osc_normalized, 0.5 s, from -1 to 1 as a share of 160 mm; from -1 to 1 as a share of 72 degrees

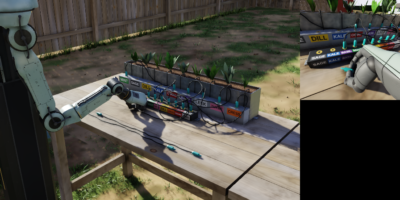R 158 569 -1, -41 31 -86, 60 80 0, 0, tips 23 41 129, 25 67 131, 8 54 76, -14 51 67. Base. Camera 1410 -623 760, -64 66 -38, 73 69 -3

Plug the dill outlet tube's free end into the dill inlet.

[0.004, -0.012, 0.219, 0.021, -0.035, 0.041, 1.00, 0.001, -0.001, 0.001, 0.002, -0.004, 0.003, 0.000, 0.008, -0.014, 0.000, 0.006, -0.001, 0.000, 0.000, 0.000]
